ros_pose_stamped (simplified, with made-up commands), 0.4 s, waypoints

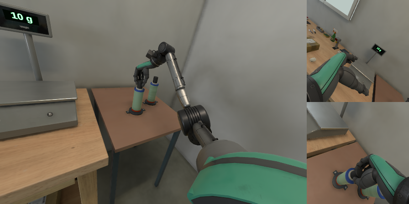R 626 -499 191, 0 0 -100, 99 16 0, 23, tips 13 29 124, 22 66 125, 4 68 125, -13 63 122, -27 64 109. L 486 89 374, 53 -77 -36, -83 -55 -5, 96, tips 15 12 123, 21 -106 124, 4 -106 125, -13 -107 122, -28 -104 102. Head -48 17. Camera 187 -70 400, 54 -71 -45, -72 -67 20
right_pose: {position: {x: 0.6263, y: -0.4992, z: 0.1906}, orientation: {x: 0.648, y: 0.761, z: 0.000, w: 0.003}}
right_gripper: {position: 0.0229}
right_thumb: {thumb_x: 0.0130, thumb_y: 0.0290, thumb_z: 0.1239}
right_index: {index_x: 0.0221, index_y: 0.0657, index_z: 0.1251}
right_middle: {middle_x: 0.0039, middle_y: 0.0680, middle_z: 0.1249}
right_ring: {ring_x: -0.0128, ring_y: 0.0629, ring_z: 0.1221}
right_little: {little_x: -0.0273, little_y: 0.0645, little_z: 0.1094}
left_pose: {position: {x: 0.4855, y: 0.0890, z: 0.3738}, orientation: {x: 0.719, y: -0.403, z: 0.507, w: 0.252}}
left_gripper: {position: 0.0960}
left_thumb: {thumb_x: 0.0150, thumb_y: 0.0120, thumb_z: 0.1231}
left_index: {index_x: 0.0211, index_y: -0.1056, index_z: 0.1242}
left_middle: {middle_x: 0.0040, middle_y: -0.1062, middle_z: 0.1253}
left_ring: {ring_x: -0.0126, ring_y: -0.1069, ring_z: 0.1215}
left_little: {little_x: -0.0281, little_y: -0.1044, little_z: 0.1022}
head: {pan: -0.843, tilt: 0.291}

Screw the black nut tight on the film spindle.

right_pose: {position: {x: 0.6278, y: -0.4991, z: 0.1919}, orientation: {x: 0.736, y: 0.677, z: 0.000, w: 0.002}}
right_gripper: {position: 0.0079}
right_thumb: {thumb_x: 0.0196, thumb_y: 0.0659, thumb_z: 0.1064}
right_index: {index_x: 0.0200, index_y: 0.0445, index_z: 0.1172}
right_middle: {middle_x: 0.0046, middle_y: 0.0576, middle_z: 0.1213}
right_ring: {ring_x: -0.0127, ring_y: 0.0629, ring_z: 0.1220}
right_little: {little_x: -0.0274, little_y: 0.0645, little_z: 0.1094}
left_pose: {position: {x: 0.4859, y: 0.0892, z: 0.3736}, orientation: {x: 0.719, y: -0.402, z: 0.507, w: 0.252}}
